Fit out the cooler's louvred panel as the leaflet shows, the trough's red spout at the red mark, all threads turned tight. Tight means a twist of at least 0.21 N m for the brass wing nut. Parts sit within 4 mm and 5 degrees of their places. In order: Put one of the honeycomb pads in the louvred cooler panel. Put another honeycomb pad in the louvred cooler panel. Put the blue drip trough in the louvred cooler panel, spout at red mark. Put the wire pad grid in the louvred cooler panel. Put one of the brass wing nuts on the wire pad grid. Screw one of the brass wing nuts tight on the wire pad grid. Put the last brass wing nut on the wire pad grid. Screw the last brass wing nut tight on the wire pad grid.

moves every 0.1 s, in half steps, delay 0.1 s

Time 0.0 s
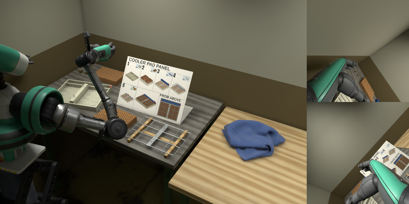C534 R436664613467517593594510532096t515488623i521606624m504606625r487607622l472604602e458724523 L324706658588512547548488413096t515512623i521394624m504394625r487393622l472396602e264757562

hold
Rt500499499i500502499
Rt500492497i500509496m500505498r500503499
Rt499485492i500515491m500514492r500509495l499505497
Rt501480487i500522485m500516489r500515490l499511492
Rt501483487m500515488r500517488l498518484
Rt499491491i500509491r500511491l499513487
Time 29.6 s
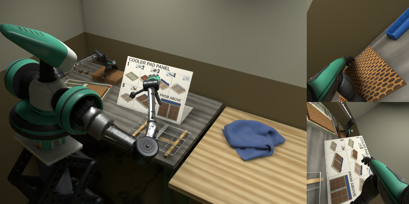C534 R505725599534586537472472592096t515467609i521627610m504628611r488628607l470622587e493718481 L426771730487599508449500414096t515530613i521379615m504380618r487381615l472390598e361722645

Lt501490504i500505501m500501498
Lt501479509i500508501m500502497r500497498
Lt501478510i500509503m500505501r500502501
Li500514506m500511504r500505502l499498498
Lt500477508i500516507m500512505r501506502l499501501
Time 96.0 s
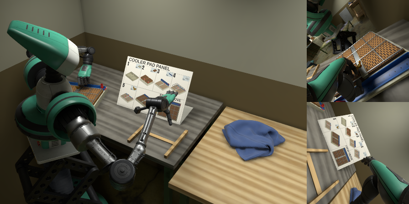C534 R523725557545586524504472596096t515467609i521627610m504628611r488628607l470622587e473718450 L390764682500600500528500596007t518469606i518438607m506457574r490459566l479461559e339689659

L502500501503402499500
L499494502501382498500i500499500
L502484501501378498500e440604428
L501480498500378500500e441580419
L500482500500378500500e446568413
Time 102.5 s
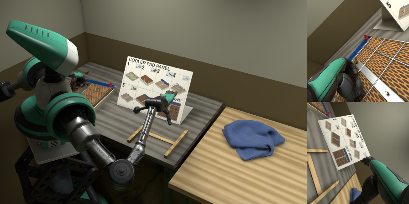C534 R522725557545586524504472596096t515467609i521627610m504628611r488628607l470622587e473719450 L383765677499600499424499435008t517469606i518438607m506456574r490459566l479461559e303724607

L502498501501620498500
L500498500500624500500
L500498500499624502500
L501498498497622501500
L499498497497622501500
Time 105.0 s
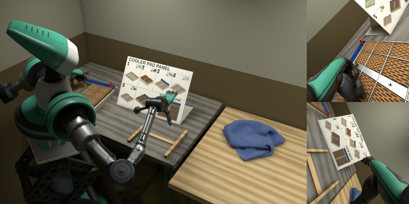C534 R523725557545586524504472596096t515467609i521627610m504628611r488628607l470622587e473719450 L384760677500600500424499436008t517469606i518437608m506456574r490459566l479461559e307730606

L500504500502378501500
L500510500502384501500
L500518500501422503500e532518545
L500524500e506498524
L498518499e497494507
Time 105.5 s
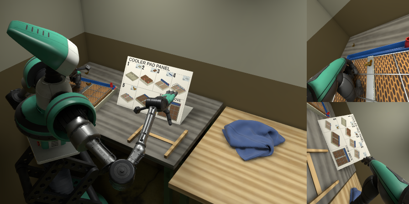C534 R523725557545586524504472596096t515467609i521627610m504628611r488628607l470622587e473719450 L384762677502600500513500401008t517469606i518437608m506456574r490459566l479461559e316740611

L499508497499500502500e499498502
hold
hold
L533502519t500498500i500502500
L561502536500504500500i500502499
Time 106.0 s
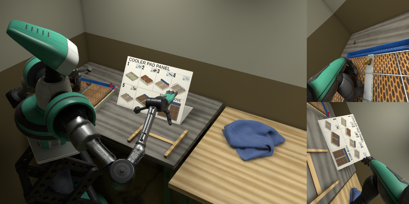C534 R523725557545586524504472596096t515467609i521627610m504628611r488628607l470622587e472718450 L384765677500600500515500401008t517469606i518437608m506456574r490459566l479461559e316739611

L549502529502520501500t501494498i501506497m500500498r500500498l500499499
L519502512500540500500t501500500i500501500m499500500r500501500l500500501
L502500501500560500500t501497498i501504498m500500499r500500499l500500499e460474476
L499498497500576500500t500495497i501507497m500500497r500500497l500500497
L501498498500578500500t500494497r500500497l501500497
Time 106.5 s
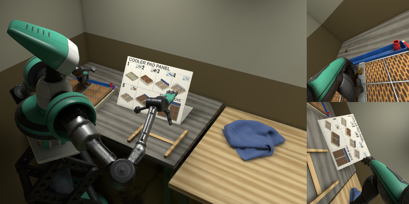C534 R523725558545586524504472596096t515467609i521627610m504628611r488628607l470622587e473719450 L392765683500600500488500401004t518466605i518439607m506457573r490460565l479461559e317737618

L503498499501570498500t499503502i499499501m500500502r500500502l500500502
L503498499501558498500i499497502m500500502r500500502l500500502
L501498496501546498500i499496502m500500502r500500502l500500502
L501498498501534498500i500497501m500500501r500500501l500500501
L503500499500522500500
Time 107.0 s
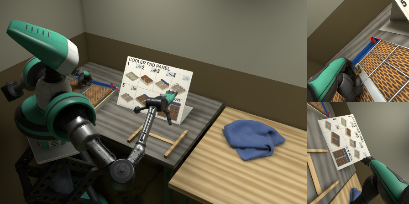C534 R523725557545586524504472596096t515467609i521627610m504628611r488628607l470622587e473719450 L392765683500600500435500424004t517466606i518439608m506457573r490460565l479461559e310731615

L503500499500512500500i500499500m500500501
hold
Li499500500
hold
Lt501502500i500498500
L500494500
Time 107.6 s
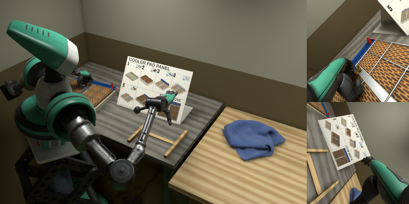C534 R523725557545586524504472596096t515467609i521627610m504628611r488628607l470622587e473719450 L393765683500600501427501431006t517468606i518438608m506457574r490460566l478461560e309729615

L501488498t500502500
L501478498
L503472499500494500500
L506476500500470500500e506498513
L512486502500444500500i500501499
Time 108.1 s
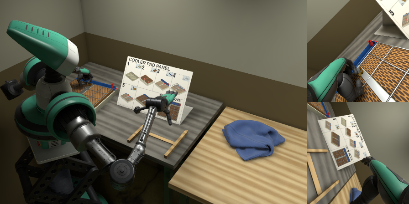C534 R523725557545586524504472596096t515467609i521627610m504628611r488628607l470622587e473719450 L393760683500600501430501428008t517469606i518436608m506457574r490460566l478461560e310729616

L516494502500426500500
L516498502500422500500i500501500
L515498501500430500500
L512498502502444501500e533500549
L506498500501468503500
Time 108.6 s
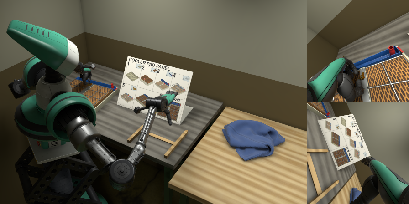C534 R523725557545586524504472596096t515467609i521627610m504628611r488628607l470622587e473719450 L397759683501600500486500401008t517469606i518437608m506457574r490460566l478461560e316732624

hold
hold
hold
L502508501
L502518501
L502522501
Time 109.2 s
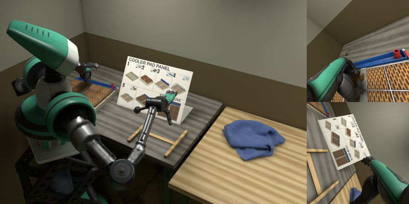C534 R523725557545586524504472596096t515467609i521627610m504628611r488628607l470622587e473719450 L398760683500600500495500400008t517469606i518437608m506457574r490460566l478461560e319732629

L500520500500504500500
L500512500500528500500
L500504500498556499500
L502500501498570499500
L502500501501572498500e469474480
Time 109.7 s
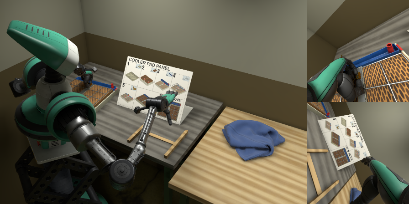C534 R523725557545586524504472596096t515467609i521627610m504628611r488628607l470622587e473719450 L398764683499600500475500403008t517469606i518437608m506457574r490460566l478461560e315731625

L502498501501570498500
L500498500500570500500
L502498501500572500500
L502500501499572497500
L503500499499572497500
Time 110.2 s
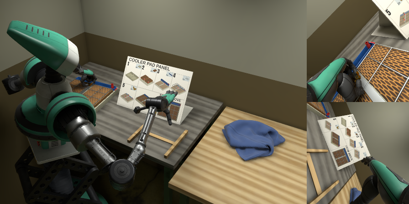C534 R523725558545586524504472596096t515467609i521627610m504628611r488628607l470622587e473719450 L398764683499600500421499439008t517469606i518436608m506457574r490460566l478461560e310724623

L501498498500572500500i500501499
L501498498500570500500
L501498498500570500500
L501498498500572500500
L501498498500566500500
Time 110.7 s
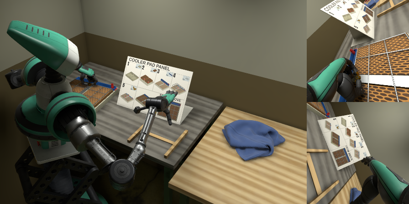C534 R523725558545586524504472596096t515467609i521627610m504628611r488628607l470622587e473719450 L399764683500600500400500499008t517469606i518436608m506457574r490460566l478461560e313720631

L501498498500542500500
hold
hold
L498498499
Le497492501
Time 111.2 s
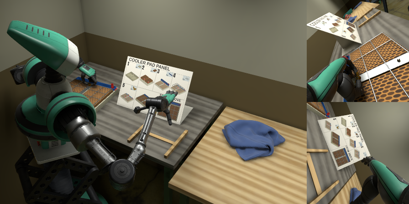C534 R523725557545586524504472596096t515467609i521627610m504628611r488628607l470622587e473719450 L399764683500600500405500531008t517470606i518436608m506457574r490460566l478461560e317718638

L498498499500520500500
L499498497500554500500i500502499
L499498497500578500500
L500498500499586502500
L498498499499586502500e557428565
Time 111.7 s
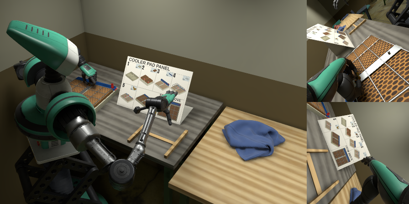C534 R523725557545586524504472596096t515467609i521627610m504628611r488628607l470622587e473719450 L399764683500600501420500561008t517470606i518437608m506457574r490460566l478461560e322713645

L498498499500586500500
L496498499500586500500
L496496500500586500500
L498496499499586502500
L498498499499586502500
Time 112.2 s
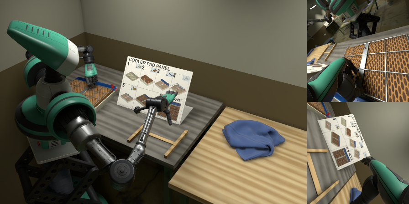C534 R523725557545586524504472596096t515467609i521627610m504628611r488628607l470622587e473719450 L399764682500600501496499600008t517470606i518437608m506457574r490460566l478461560e344684661

L499498497498568499500
L500498500498534499500
L499498502500482500500
L499498502501426498500
L499494502501394498500
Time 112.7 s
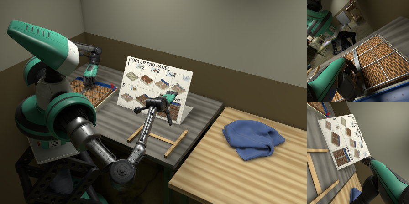C534 R523725557545586524504472596096t515467609i521627610m504628611r488628607l470622587e473719450 L399764682500600500528500596008t517470606i518437608m506457574r490460566l478461560e350680662

L500488500501390498500i500500501e388634451
L503486497500392500500
L499482502500386500500i500499500
L502482501501380498500e432596416
L500492500500378500500e438570412
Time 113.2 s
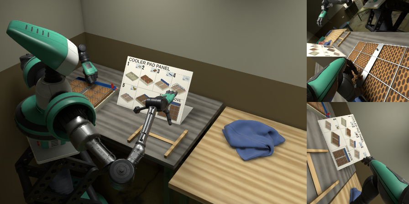C534 R523725557545586524504472596096t515467609i521627610m504628611r488628607l470622587e473719450 L399760683500600500434500575008t517470606i518437608m506457574r490460566l478461560e326710649

L498498499500378500500e446552413
L498500499501378498500
L498502499501380498500
L501500498500382500500e485540439
L501500496500384500500e505544459
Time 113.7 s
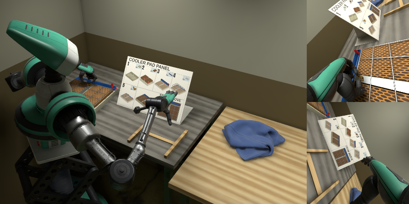C534 R523725557545586524504472596096t515467609i521627610m504628611r488628607l470622587e473719450 L398759683500600500404500473008t517470606i518437607m506457574r490460566l478461560e312724627

L503500497502382501500
L501502498502380501500
L501506498502378501500
L501512498501390503500
L501520498501432503500e533496547
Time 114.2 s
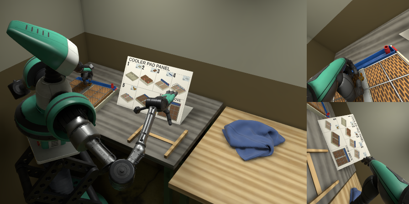C534 R523725557545586524504472596096t515467609i521627610m504628611r488628607l470622587e473719450 L398760683501600499481500402008t517470606i518437607m506457574r490460566l478461560e317733625

L500526500e507488522
L498520499
hold
hold
L501500498
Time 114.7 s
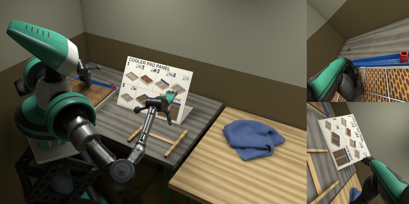C534 R523725557545586524504472596096t515467609i521627610m504628611r488628607l470622587e473719450 L398764683500600500510500401008t517470606i518437607m506457574r490460566l478461560e321733630

L501500498499510502500
L502500501500544500500
L502502501500578500500
L500500500500594500500
L500500500500598500500
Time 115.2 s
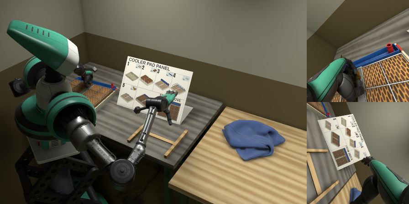C534 R523725557545586524504472596096t515467609i521627610m504628611r488628607l470622587e473719450 L398764683499600500472500404008t517470606i518437607m506457574r490460566l478461560e316731626

L502500501499598497500
L503500499499598497500i500501500
L503498499501598498500
L503498499500598500500
L502498501500598500500i500501500
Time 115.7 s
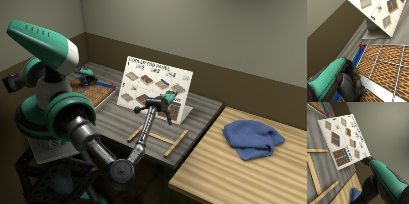C534 R523725558545586524504472596096t515467609i521627610m504628611r488628607l470622587e473719450 L398764683499600500408499462008t517470606i518436608m506457574r490460566l478461560e310723624

L501498498498598499500
L501498498498598499500
L501498498500598500500i500502500
L501498498500598500500e549450573
L499498497500598500500
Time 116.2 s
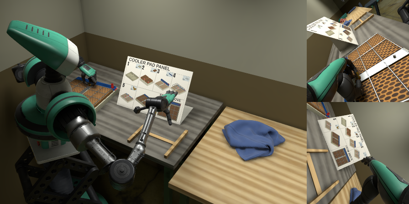C534 R523725558545586524504472596096t515467609i521627610m504628611r488628607l470622587e473719450 L399764683499600500413499549008t517470606i518437608m506457574r490460566l478461560e318716640

L498498499498598499500
L496498499498596499500i500501499
L496496499500596500500
L496496499502596501500e589380547
L497496501500596500500e590408533
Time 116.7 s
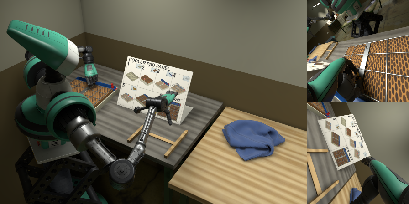C534 R523725558545586524504472596096t515467609i521627610m504628611r488628607l470622587e473719450 L399764682500600500484500599008t517470606i518437608m506457574r490460566l478461560e336694658

L498500499499588502500
L501500498498554499500
L498500499500508500500
L499498502500448500500i500501499
L499496502501402498500
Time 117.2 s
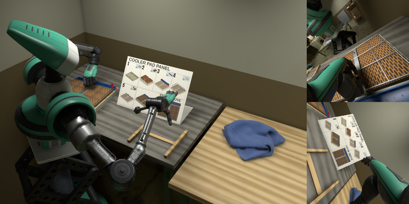C534 R523725557545586524504472596096t515467609i521627610m504628611r488628607l470622587e473718450 L399764682500600500527500596008t517470606i518437608m506457574r490460566l478461560e350681662

L499490502501388498500
L503486499501392498500i500499500e400640442
L503484499500390500500e418626428
L500482500500382500500e428602419
L502486501501380498500e435580413
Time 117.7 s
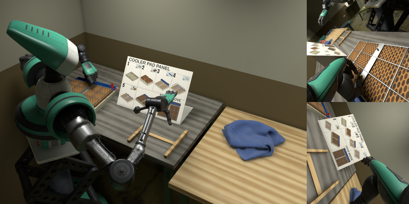C534 R523725558545586524504472596096t515467609i521627610m504628611r488628607l470622587e473719450 L399760683500600500432500573008t517470606i518437607m506457574r490460566l478461560e327708650

L498496499500378500500e442560411
L498500499500378500500
L500500500500378500500
L501500498501382498500e476534433
L501500498503384499500e497546447
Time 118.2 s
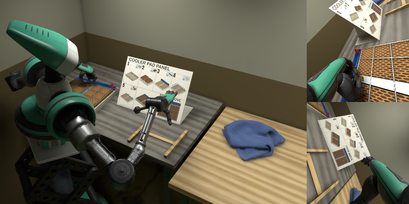C534 R523725557545586524504472596096t515467609i521627610m504628611r488628607l470622587e473718450 L398759684499600500405499470008t517470606i518437607m506457574r490460566l478461560e312723628

L501500498502382501500
L501500498500380500500
L501504498502380501500
L501510498501380503500
L501518498501414503500e544504553
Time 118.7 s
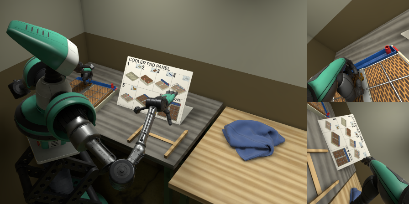C534 R523725557545586524504472596096t515467609i521627610m504628611r488628607l470622587e473719450 L398760683501600500483500402008t517470606i518437607m506457574r490460566l478461560e316733624

L500524500501462503500e516492530
L498522499
L499510497499500502500
L501502498
hold
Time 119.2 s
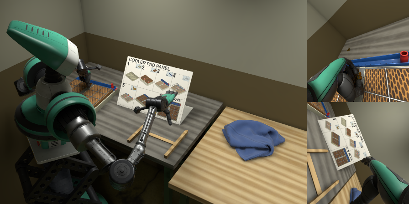C534 R523725557545586524504472596096t515467609i521627610m504628611r488628607l470622587e473719450 L398764683501600500511500401008t517470606i518437607m506457574r490460566l478461560e321733630

hold
L500500500500528500500
L502502501499568502500
L500500500500592500500
L500500500498598499500e456470464
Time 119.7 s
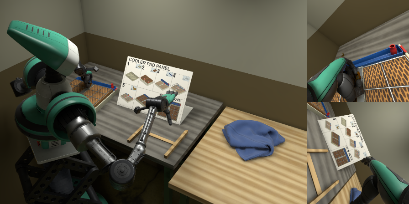C534 R523725557545586524504472596096t515467609i521627610m504628611r488628607l470622587e473719450 L398764683499600500479500402008t517470606i518437607m506457574r490460566l478461560e317732627

L500500500500598500500
L502500501501598498500i500501500
L503500499499598497500
L503498499499598497500
L502498501501598498500
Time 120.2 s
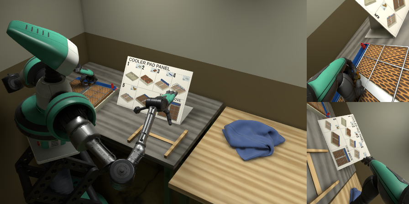C534 R523725557545586524504472596096t515467609i521627610m504628611r488628607l470622587e473719450 L398764683499600500410499455008t517470606i518436608m506457574r490460566l478461560e310723624

L502498501500598500500i500502500
L501498498498598499500
L501498496498598499500
L501498498500598500500
L499498497500598500500i500501500e552444571
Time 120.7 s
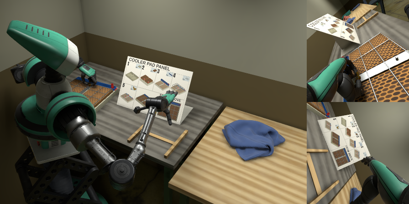C534 R523725558545586524504472596096t515467609i521627610m504628611r488628607l470622587e473719450 L399764683500600500410500543008t517470606i518437608m506457574r490460566l478461560e317717639

L498498499500598500500
L498498499500596500500
L496496499500596500500
L496496499500596500500i500501499e588380551
L496498500500596500500e590396539
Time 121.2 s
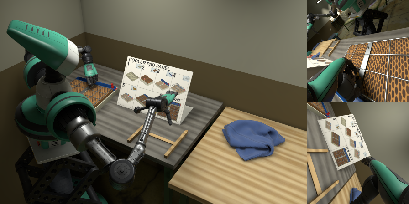C534 R523725557545586524504472596096t515467609i521627610m504628611r488628607l470622587e473719450 L399764683500600500477500597008t517470606i518437609m506457574r490460566l478461560e334697657

L498500499499596502500
L501498498499570502500
hold
L499498502501470498500i500501499
L499498504501416498500
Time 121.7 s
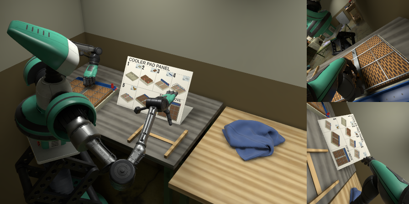C534 R523725557545586524504472596096t515467609i521627610m504628611r488628607l470622587e473719450 L399764682499600500532500595008t517470606i518437608m506457574r490460566l478461560e351680662

L497492501501392498500
L501488498501390498500e393638448
L505486498499390497500e412636434
L502482501500384500500i500499500e425610422
L500484500500380500500e430588413
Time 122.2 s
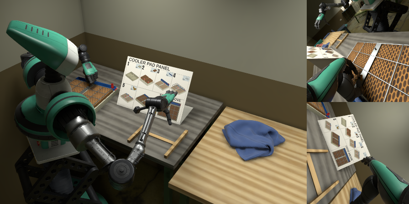C534 R523725557545586524504472596096t515467609i521627610m504628611r488628607l470622587e473719450 L399761683500600500439500579008t517470606i518437607m506457574r490460566l478461560e328705652

L500490500500380500500
L498500499500380500500
L500500500500378500500
L498500499503380499500
L501500498503382499500e489542440
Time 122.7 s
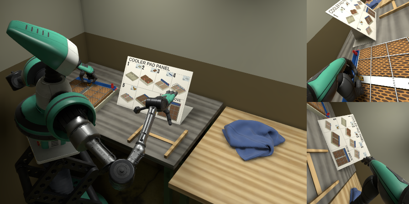C534 R523725557545586524504472596096t515467609i521627610m504628611r488628607l470622587e473719450 L398759684499600499402499479008t517470606i518436607m506457574r490460566l478461560e313723630

L501500498500384500500
L501500498500382500500e521538491
L501502498502380501500
L501508498502378501500
L501514498501396503500e552508561
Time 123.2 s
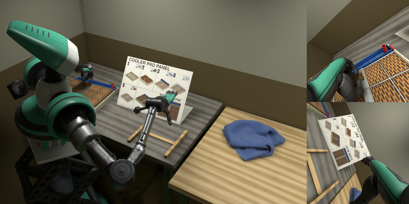C534 R523725557545586524504472596096t515467609i521627610m504628611r488628607l470622587e473719450 L398759683501600500474500403008t517470606i518436607m506457574r490460566l478461560e315733622

L501522498501442503500e527492542
L500524500500482504500
L498516499
hold
hold
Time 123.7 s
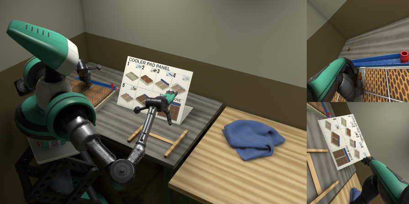C534 R523725557545586524504472596096t515467609i521627610m504628611r488628607l470622587e473719450 L398764683500600500511500401008t517470606i518436607m506457574r490460566l478461560e321733630

L503502499499540502500
L503502499498580499500
L500500500498598499500e448474452
L500500500500600500500
L500500500501598498500
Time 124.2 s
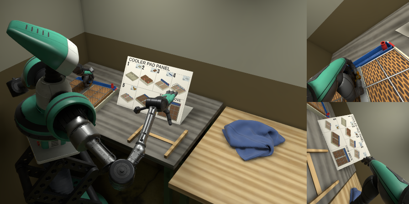C534 R523725557545586524504472596096t515467609i521627610m504628611r488628607l470622587e473718450 L398764683499600499457499410009t518470606i518436608m506457574r490460566l478461560e314730624

L502500501501598498500i500501500
L502500501501598498500i500502500
L503498499499598497500t500498500
L503498499498598499500t501495499i501504499m500500498r500500498l501499498
L503498499500598500500t500500501i500501500m500500501r500500501l501500500
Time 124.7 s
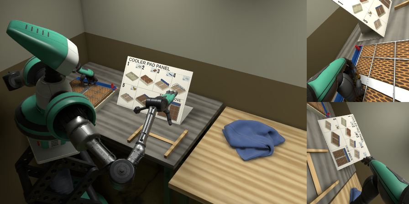C534 R523725557545586524504472596096t515467609i521627610m504628611r488628607l470622587e472718450 L398764683499600500403499477007t518469606i518436608m506457574r490460566l478461560e310721626

L501498498500598500500t500501500m500500501r500500501
L499498497498598499500r500500501
L499498497498598499500t500501500
L498498499500598500500e554440572
L498498499500598500500
